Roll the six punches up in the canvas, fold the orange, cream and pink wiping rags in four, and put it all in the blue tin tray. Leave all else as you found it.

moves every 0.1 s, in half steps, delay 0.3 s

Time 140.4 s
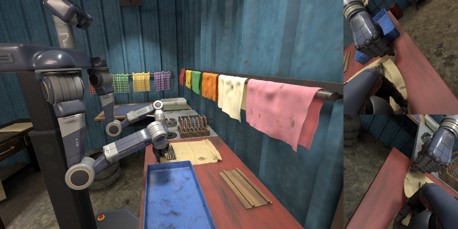C516 R481612431500600504498496600000t515541622i517552623m507544565r490541557l478541552e419586374 L479612473501600496484504599000t514458622i517447624m506455563r490458556l478458551e410587484

Rt500498501i500501500m500499503r500500502 Lm500501503r500500502l501501502
Rt500497501i499502500m500499503l500500501 Lt501503501i499497500m500501503r500500502l500500502
Rt500495501i499504501m500498504r500500503l500500503 Lt501504502i499496501m500501503r500500502l500500502
R498502500502500500500t500488502i499511501m500500503r500499504l501498505 L498502500498500500500t501512502i498488501m500501504
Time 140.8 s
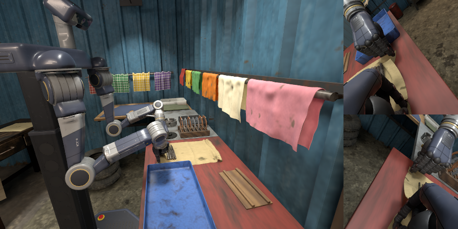C516 R481612431500600504498496600000t515541623i517553624m507545564r490542557l478541552e419586374 L479612473501600496484504599000t514459623i517448624m506456567r490459559l479459554e410587484

Rt500492502i499507501m500500502l500499503 Lt501508501i499492501m500501504r500500502l500500502
Rt500484502i499514501m500500502r500500502l500500502 L498502502498500500500t501516501i499486500m500500502r500500502
R498502498502500500500t500489502i499504501m500500502r500500502l500500502 L498502502498500500500t500510501i499492501m500499502r500500502l500500502
Rt500480501i499508500r500500502 L498502502498500500500t501519501i499485500r500500502
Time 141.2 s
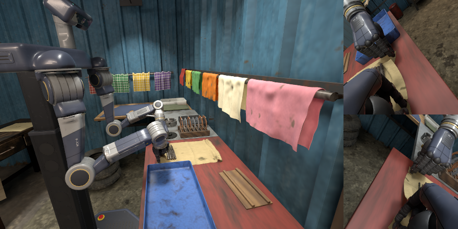C516 R481612431500600505498495600000t515539623i516556624m507543569r490541561l478541555e419586374 L479612473501600496484504599000t514461623i516444625m506457571r490459562l478460556e410587484

R498502498502500500500t500486501i499500500m499500502r500500502 L498502502498500500500t500513501i499497500
Rt500480500i500506499m499500502r500500502l501500501 Lt501519500i500495500l500501501
R500504500502500500500t500487501i500501500m500500502 L498504502498500500500t500514500i500499500r500501501
Rt500484500i500507500m500500502r500499501 Lt500516500i500496500
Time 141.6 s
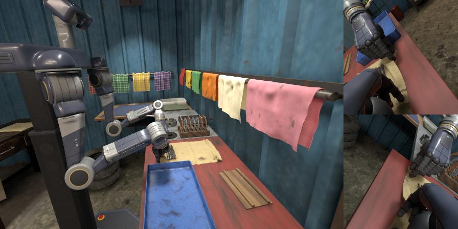C516 R481611431500600506498494600011t515530624i515567626m507543571r490541564l478540558e419586375 L479611473501600494485506599012t515471624i515431625m506457574r490459564l478460558e410587484

R498504498502500498500t501489500i500504500l500499501 L498502502496500501500r500501501l501501501
R498504498t501486499i500507500 Lt500512500i500495500
R498504498504500501500t501490500i500504500 Li500495500l501500500
Rt501488500i500506500 L498504502498500500500t500510500i500495500
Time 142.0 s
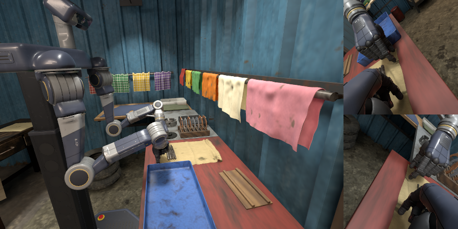C516 R481611432500600507498493600027t515516624i515572625m506543573r490541566l479540559e419586375 L479611473502600493485507599029t515486623i515427625m506456574r490460566l478461559e409587484

R498504498502502500500t501488500i500505500 Lt500510500i500495500
R500504498502502500500t501487500i500505500 L497504504496498499500t500510500i500496500
R501504496 Li500497500
R501504496502500500500 L497504504
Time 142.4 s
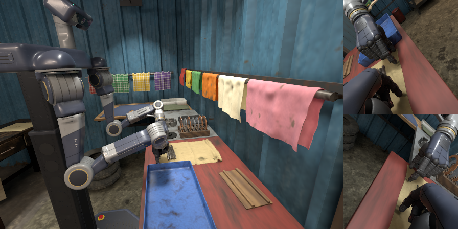C516 R481611432500600509498491600036t515510623i515578625m506543574r490540566l479539560e418587375 L479611473502600491485509598037t515491623i515421625m506456574r490460566l479461560e410587484

Rt501490500
Rt500491500 Lt500509500
Rt500492500
R499506494t500493500 Lt500507500
